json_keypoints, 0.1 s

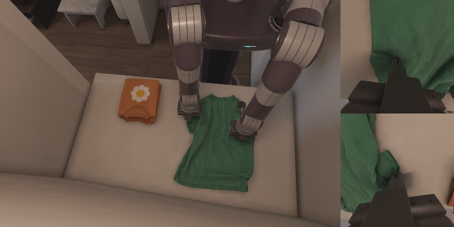R 371 -130 15, 1 0 -100, 0 -100 0, 3. L 435 83 24, 0 0 -100, 0 -100 0, 4. Base. Camera 677 -88 916, -32 -14 -94, -15 98 -9
{"right": {"points": [370.3, -129.7, 135.1, 371.1, -117.9, 15.1, 371.2, -141.2, 15.1]}, "left": {"points": [435.2, 82.8, 144.4, 435.3, 70.8, 24.4, 435.2, 94.6, 24.4]}, "base": [0.0, 0.0, 0.000]}

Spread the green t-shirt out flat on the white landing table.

{"right": {"points": [370.1, -131.3, 138.3, 370.9, -119.1, 18.3, 371.0, -143.5, 18.3]}, "left": {"points": [434.4, 84.5, 152.5, 434.4, 72.1, 32.5, 434.3, 96.8, 32.5]}, "base": [-0.1, -0.1, 0.000]}
